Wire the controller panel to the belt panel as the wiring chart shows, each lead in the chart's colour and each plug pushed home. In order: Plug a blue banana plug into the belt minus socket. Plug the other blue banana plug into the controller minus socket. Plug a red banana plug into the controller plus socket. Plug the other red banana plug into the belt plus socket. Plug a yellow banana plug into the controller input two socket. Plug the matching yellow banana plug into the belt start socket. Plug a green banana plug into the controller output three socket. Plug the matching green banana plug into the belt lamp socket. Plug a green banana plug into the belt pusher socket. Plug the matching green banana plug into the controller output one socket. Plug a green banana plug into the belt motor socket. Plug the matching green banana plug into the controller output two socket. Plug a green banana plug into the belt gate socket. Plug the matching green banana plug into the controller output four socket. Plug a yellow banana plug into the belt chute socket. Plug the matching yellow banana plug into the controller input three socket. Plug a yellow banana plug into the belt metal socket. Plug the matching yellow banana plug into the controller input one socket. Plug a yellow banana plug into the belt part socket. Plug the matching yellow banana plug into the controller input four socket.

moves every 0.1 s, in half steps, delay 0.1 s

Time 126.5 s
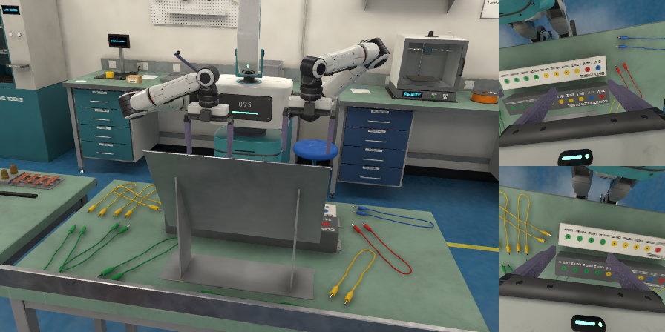C523 R467629569500600500599500484128e401591587 L547617554500600500599500483128e605545602

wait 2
L504498499499494502500
L511494497499488502500
L518492495501480504500
L525490493502470507500
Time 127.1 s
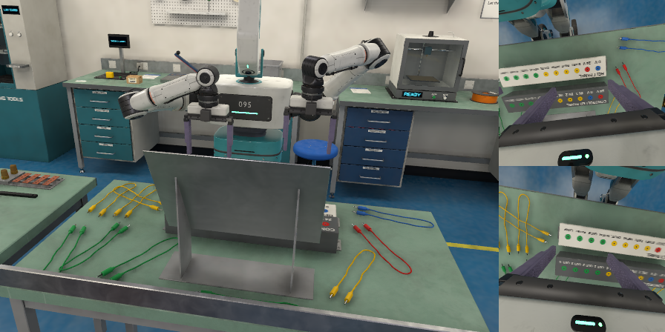C523 R467629569500600500599500484128e401591587 L549617554500600499599500487128e606545603

L532486491501462511500
L536484492500456513500e528512531
L542484493504450514500e532514534
L546484493508442517500e536522533
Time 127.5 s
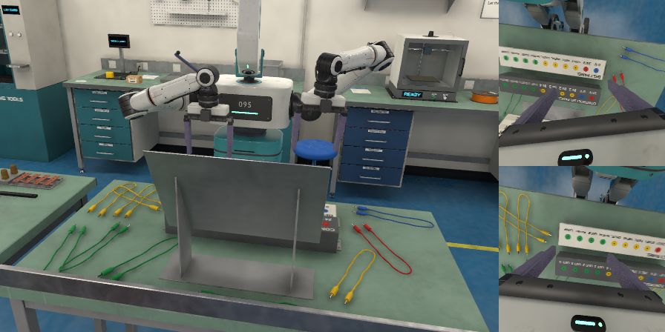C523 R468629569500600500599500484128e401591587 L556613552490600499598510520128e614549610

L550486494509436519500e539530537
L551490496512434522500e543536538
L551492498517430528500e544544536
L548498500522428531500
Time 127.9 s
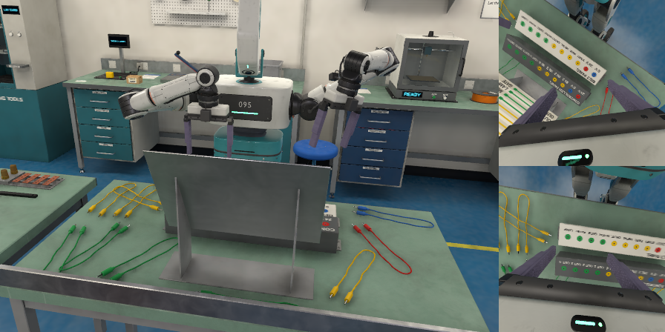C523 R467629569500600500599500484128e401591587 L566611551477597498578520559128e621554616

L544504500528428533500
L535508502534430535500
L527514502539432537500e535570516
L519518499547436539500e531580507
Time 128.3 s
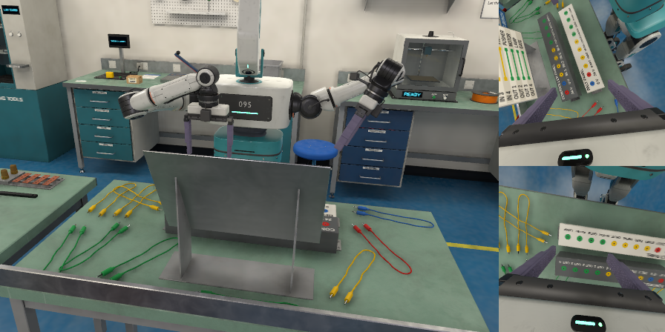C523 R467629569500600500599500484128e401591587 L576612551450586497522516596128e632572624

L507524498553440539500e524582495
L493526496560446538500e519580487
L481526494565454536500e512584472
L467526492570464533500e505582462
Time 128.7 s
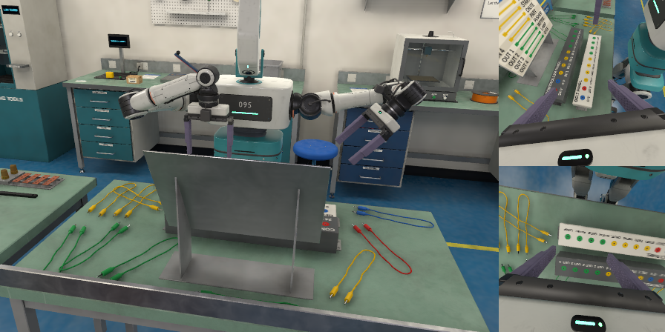C523 R468629569500600500599500484128e401591587 L577616551428570501483481597128e636585623

L455524491573472530500
Re499500502 L445520490575478522500e488568442
L437514488575486516500e482556434
L428508489573494507500e472542425
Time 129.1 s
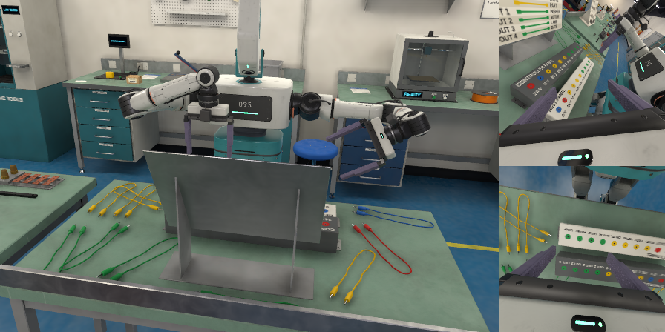C523 R468629569500600500599500484128e401591587 L568621549413547515473430566128e635602612

L424506490570500497500e465530421
L424504490566502488500e459516419
L428504491561504478500e455504424
L429502492555504468500e450490423
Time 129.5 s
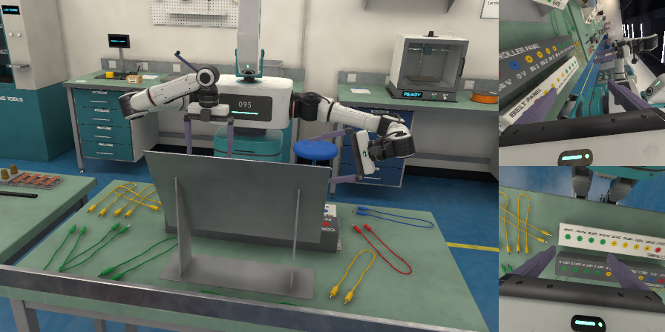C523 R468629569500600500599500484128e401592587 L552622546413534535472406520128e628609595

L433500493551504463500e447476426
L438496497544504457500e444470434
L444494498539500453500e447460441
Re500502500 L451494498533498451500e446452451
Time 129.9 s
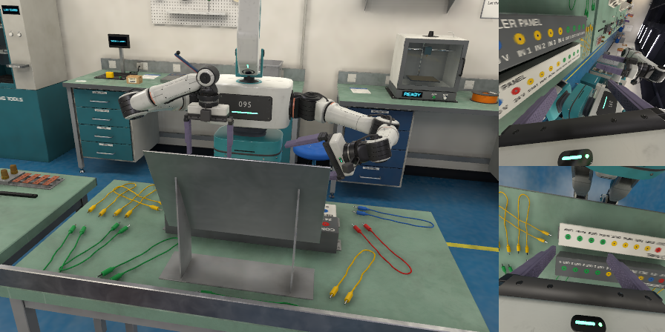C523 R467629569500600500599500484128e401591587 L537622545424539552447416486128e616605579

L457492496527494450500e449448460
L464492496521492450500e448444464
L472492496517490451500e452444473
L478490496514488452500e456450481
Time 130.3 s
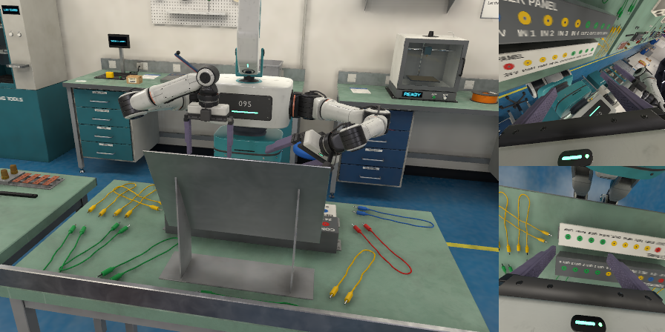C523 R467629569500600500599500484128e401592587 L527621544442554561420451466128e601591567

L483488495509486457500e459450484
L487488494506486460500e463450491
L492488493504486464500e466456494
L495488494503488470500e471462498
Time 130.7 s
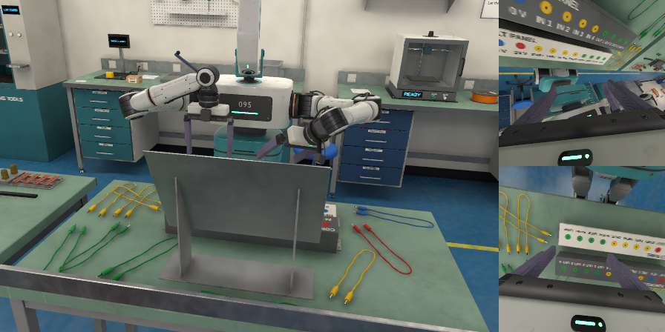C523 R467629569500600500599500484128e401592587 L524618543454565560413479456128e595582565

L498490493501490475500e477468501
L497492495499492481500
L497494497500492485500
L499496498
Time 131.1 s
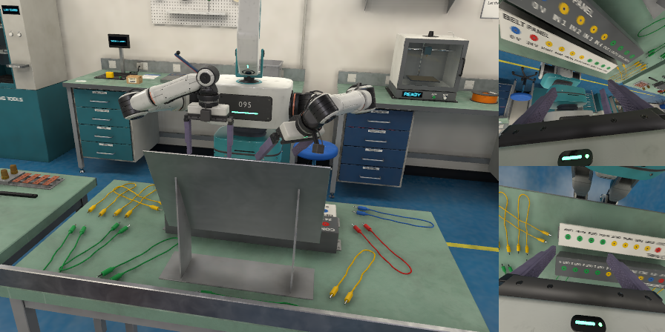C523 R467629569500600500599500484128e401592587 L523616542463573557414497448128e589575565

L501498498499498498500
hold
hold
R504498493499508496460e494484507 L502514494500500500460
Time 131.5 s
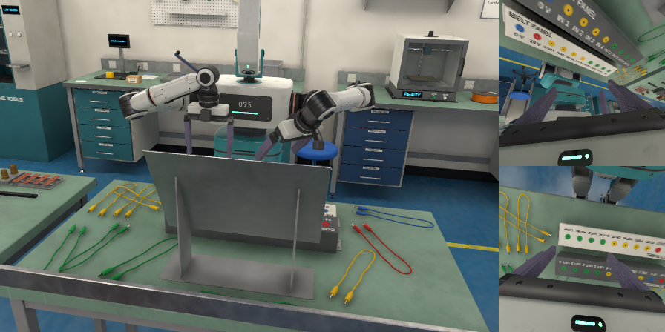C523 R467629569500600500599500484128e401592587 L523615541464574556416500446128e589574565

R509494482499518489460e485470514 L505530489499500498460
R517488470501532482460e479462521 L508552479495502496460
R524482459501544475500e478458525 L511572470493502496460
R527480452500552471460e479476521 L513588464491500495460
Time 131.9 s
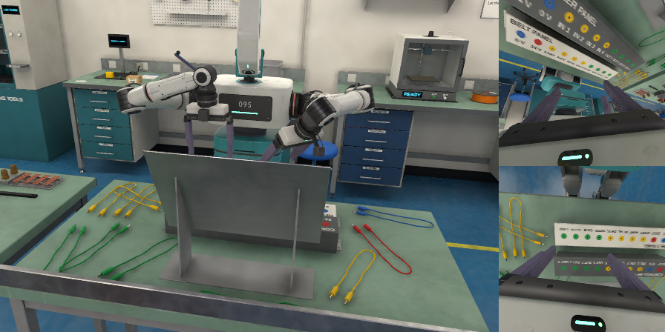C523 R470628565507600500595493470127e398586589 L524622539465576555416500446096e588576564

R528478448503554468460 L513592462489500495460
R530478448508554467460 L513588464491500495460
R530478448510554467463 L512580466491500495480
R530476448512552466500 L510560474493500496500
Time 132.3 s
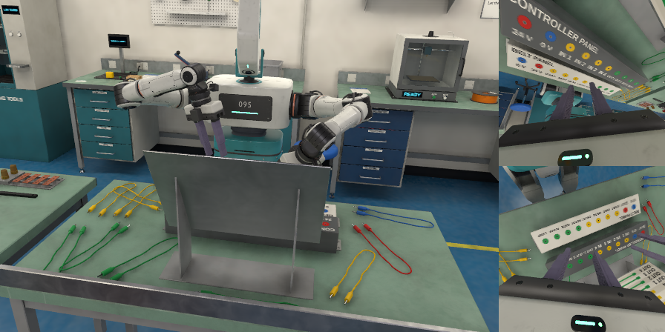C523 R476623554529596496572476435047e395584592 L526641531468580551415500447031e586584561

R530476448515550465500e497526497 L506536485495500496500
R528476448518548466500 L504516493
R530476448521548464500 L501506498
R530474448523546465500
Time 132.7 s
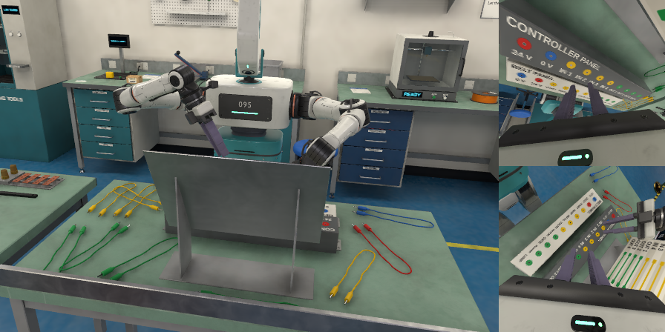C523 R482618543550586492535472410030e395589591 L528650527470583548415500447030e585587560

R527476450525544464500
R527476452527540464500 L500498500
R524476455527536466500
R519482464520528475500
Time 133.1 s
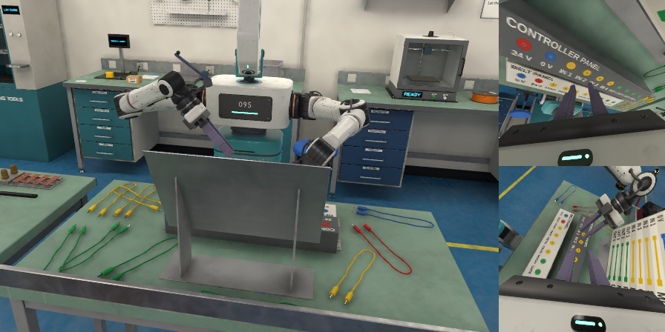C523 R489612532568573488497487401030e396593590 L528650527470583547415500447030e585587560

R511490476513518483500
R505494489
R501498498501502498500
hold
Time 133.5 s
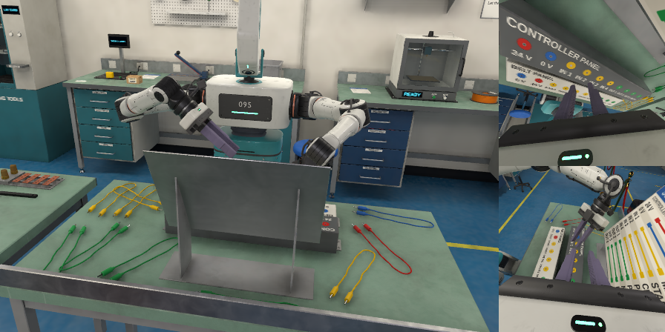C523 R491610526575564486481500402030e397595589 L528650527470583547415500447030e585587560

R500500500
B500500501
B497500509
B492500523
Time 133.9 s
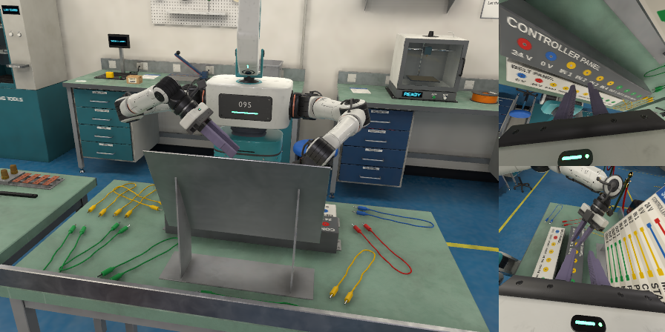C523 R492610526575564486481500402030e397595589 L528650527470583547415500447030e585587560

B487500539
R505498504 L504500501 B482499552
L504500501500498500500 B479499562
R502500501 B477498567
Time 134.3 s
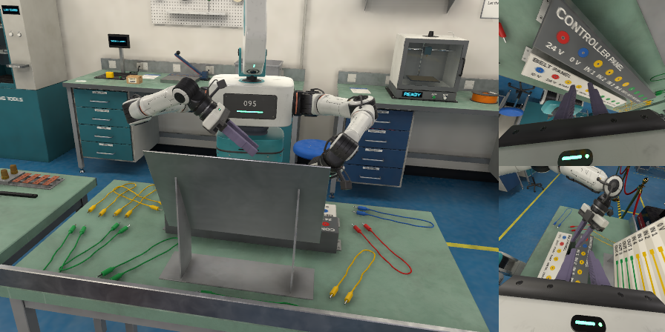C523 R513610534577564498497500400030e409595581 L549650540463583542425500434030e600587582

B477498568
R500500500 B478499565
B481499558
B484499546
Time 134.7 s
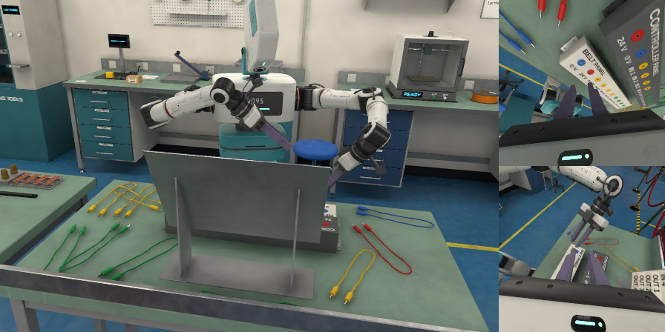C523 R538610548575565513517500401030e426595573 L571650561455583534440500420030e613587612

B489500531
R496500499 B495500515
R497500497 L499500498 B504500511
L497502495 B516500522
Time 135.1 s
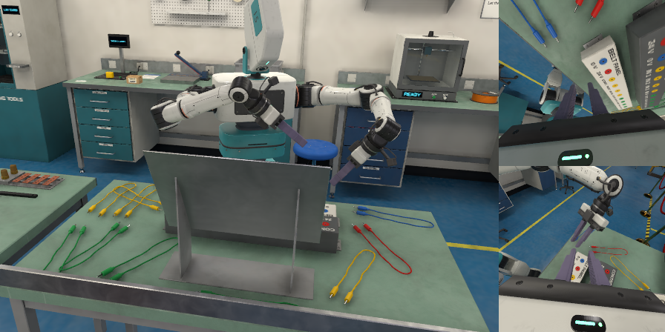C523 R544609553574565517523500403030e432595572 L577650569453583531445500417030e616587622

L501502496 B528501540
R507504498 L506504500 B536502552
B538502554
B532501547
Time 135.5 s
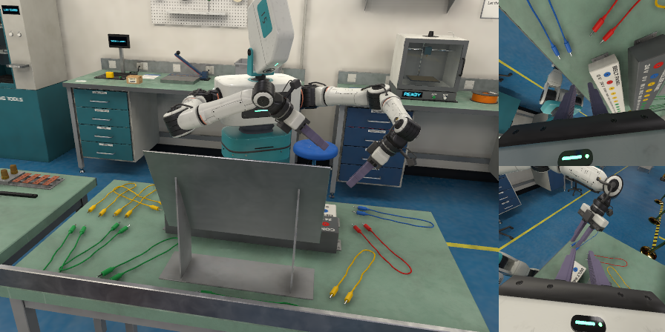C523 R563610547572564526535500406030e446595555 L594650567450583525456500410030e624587624

B521501532
B508500513
R495496503 L496498501
hold
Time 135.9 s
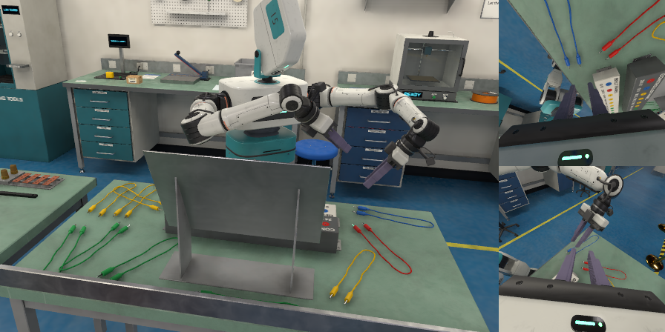C523 R576610545569565532542500409030e462595540 L605650567448583521463500407030e631587627

hold
R502502499
hold
hold
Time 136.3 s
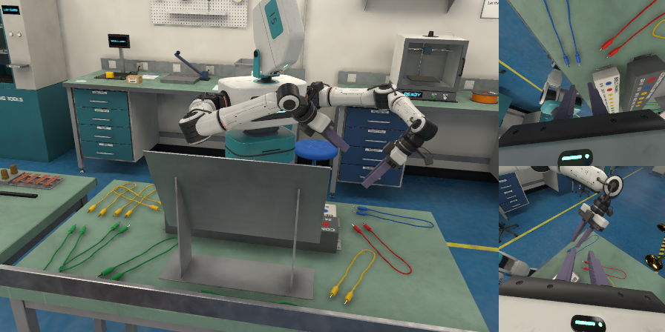C523 R574610545570564532542500409030e460595541 L604650567448583521463500407030e631587627

L500516500
L504538501500498500500
L506566502500496500500
L506580500500494500500
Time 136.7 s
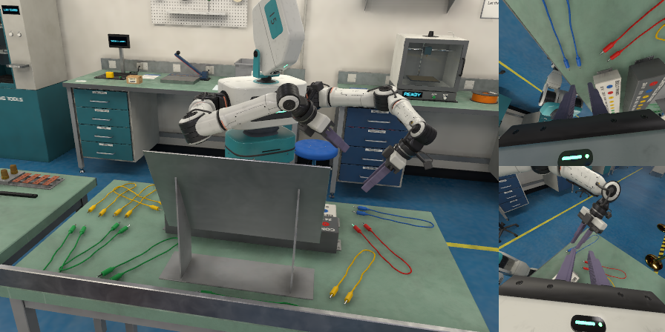C523 R574610545570564532542500409030e461595541 L604658567448583520464500407030e631591627

L504568499
L504544499500496500500
L502522501
L502510501
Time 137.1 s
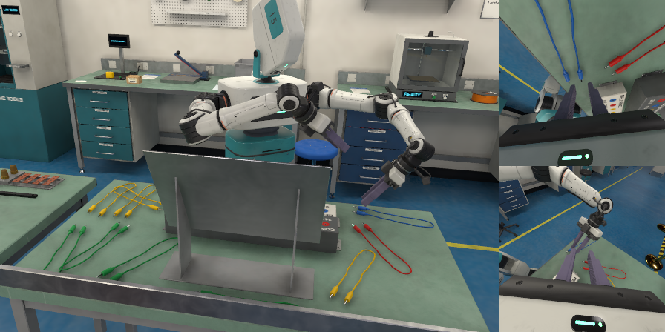C523 R574610545570564532542500409030e461595541 L605669567447583519467501406030e632596626

hold
hold
hold
L500514500
L500532500498502499500
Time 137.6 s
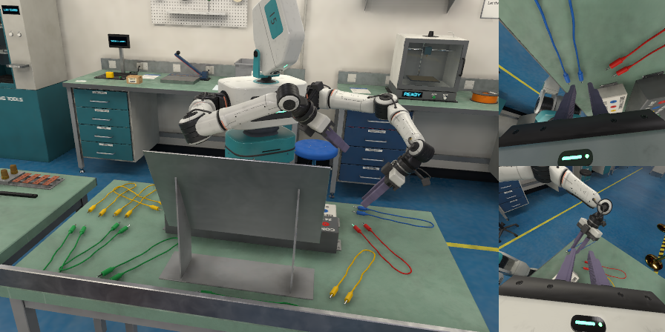C523 R574610545570564532542500409030e461595541 L605670567447583519467500406030e632597626

L500544500
L500544500
L500534500
L500520500
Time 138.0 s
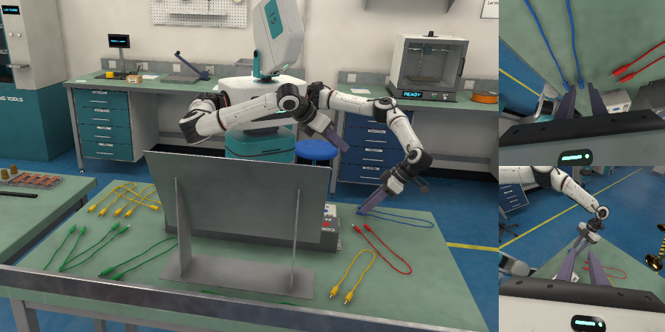C523 R574610545570564532542500409030e461595541 L605678567447583519466500406030e631601625

hold
L498502499500500500470
hold
hold
hold
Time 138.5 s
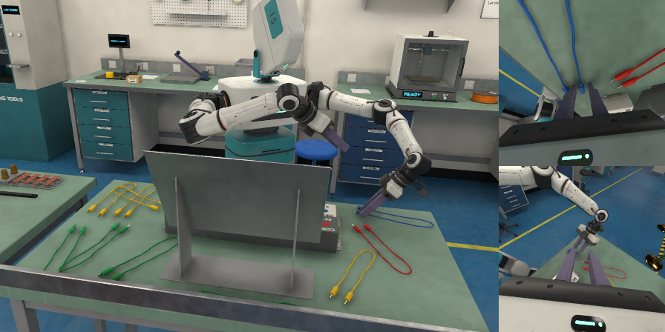C523 R574610545570564532542500409030e461595541 L605680567447583519466500406030e631602625

hold
hold
L500498500
L500488500
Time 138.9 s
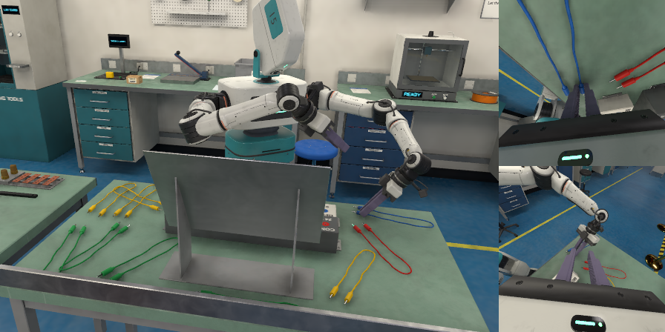C523 R574610545570564532542500409030e461595541 L605680567447583519466500406013e631602625

L500472500
L499444498496496499500
L493418496490494499500
L487400494481490501500e531442557
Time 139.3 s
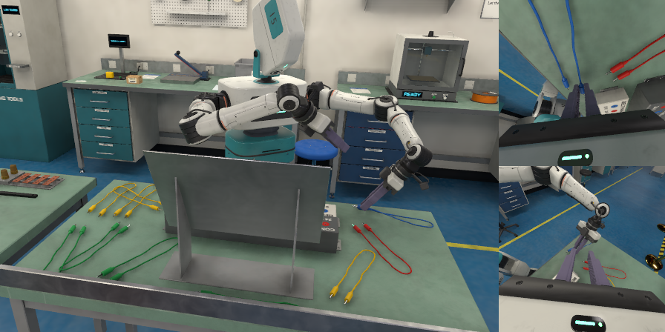C523 R574610545570564532542500409030e461595541 L605671566448584516468498405013e632598627

L482390491474484503500e534442570
L479382487470482504500e531448580
R500500500500500500540 L479380487468482501500e523452578
R502500501500500500540 L479378486468480501500
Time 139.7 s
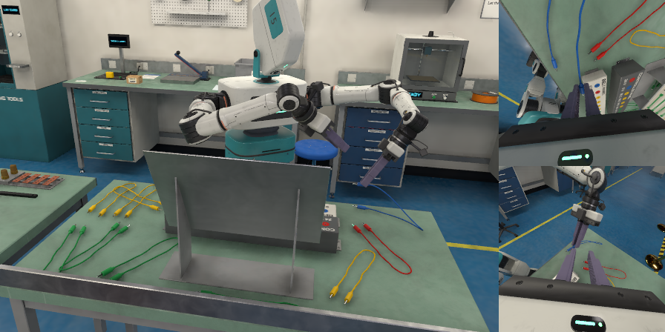C523 R574610545570564532542500409030e461595541 L600644564447584489480475405013e640583646

R506500502500500500540 L479378487468480503500
R508500500500500500540 L479378487468482503500
R506500500500500500540 L481378486468482501500
R502500499500500500526 L481378486468482501500
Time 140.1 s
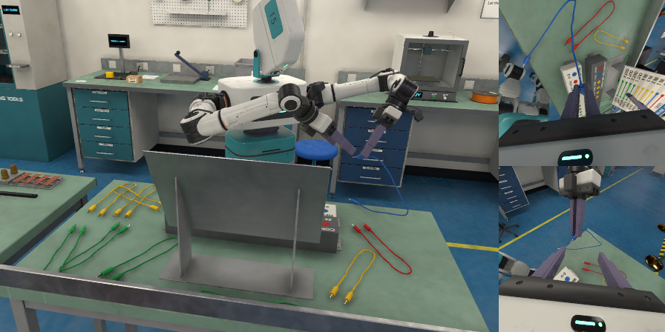C523 R576610545570564532542500409093e462595541 L596620561450579464493455411013e642578657

R500500500 L481378488468482501500
L486382492475486501500e492468529
L491388495484490499500
L495394496492496500500
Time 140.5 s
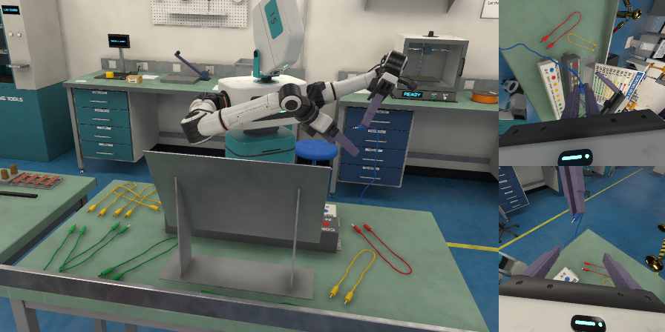C523 R576610545570564532542500409109e462595541 L593594559456569443503438422013e641573666

L497404497
L499416498
L500430500
L500448500
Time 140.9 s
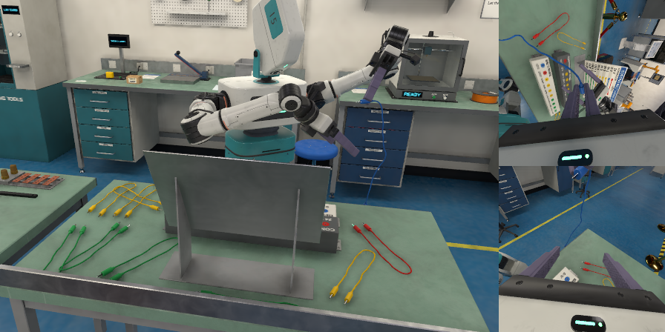C523 R576610545570564532542500409109e462595541 L592574559456568441504436423013e637565663

L501462498
L501470498
L498472499
L498472499
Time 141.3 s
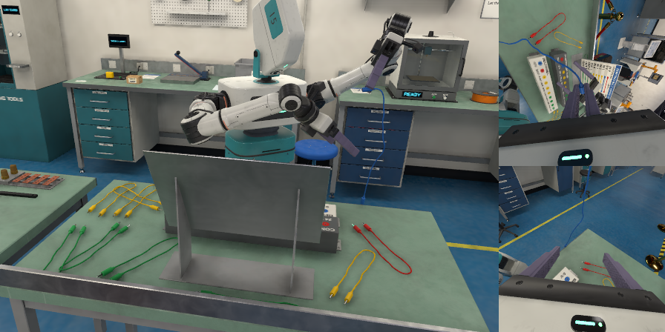C523 R576610545570564532542500409109e462595541 L592564559456568441504436423013e634560660

L500472500
L500466500
L500456500
L500442500e474468488
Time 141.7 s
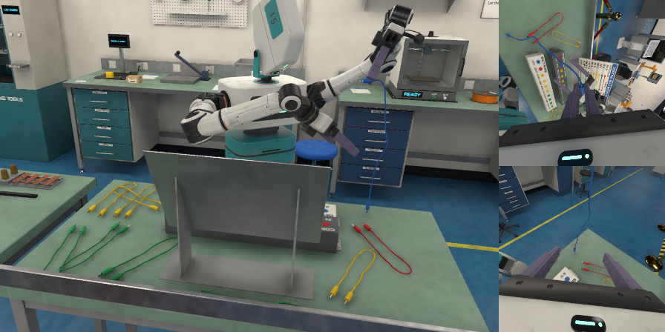C523 R576610545570564532542500409109e462595541 L592558559456568441504436423013e632558658

L500434500
L500430500
L500436500
L498452499
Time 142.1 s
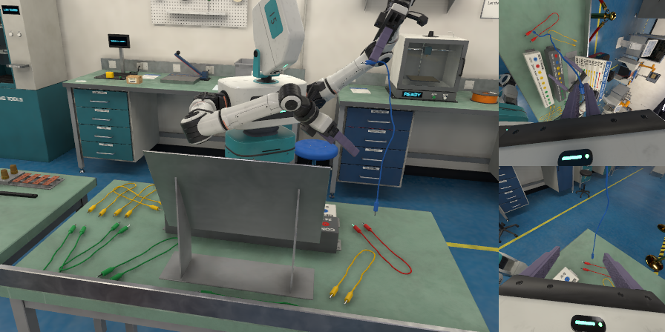C523 R576610545570564532542500409109e462595541 L592542559456568441504436423013e623549652

L498470499
L501484498
L502494499
hold
